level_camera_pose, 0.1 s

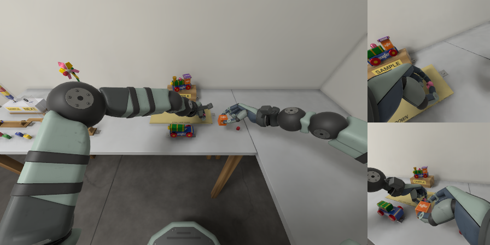R 159 369 367, -82 57 -2, -3 -1 100, 13, tips 14 22 104, 13 57 105, 6 38 53, -8 37 46. L 99 450 461, 54 84 0, 0 0 -100, 4, tips 15 -26 90, 15 -50 92, 5 -37 55, -8 -34 50. Base. Head 0 47. Camera 473, 0 73 68, 100 0 0
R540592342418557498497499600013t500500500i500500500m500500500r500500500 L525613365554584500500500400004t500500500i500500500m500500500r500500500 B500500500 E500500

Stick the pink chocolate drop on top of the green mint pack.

R534591342418557498497499600000t501515496i502484495 L520607362554584500500500400000t500497499i500505498m500499499r500499499
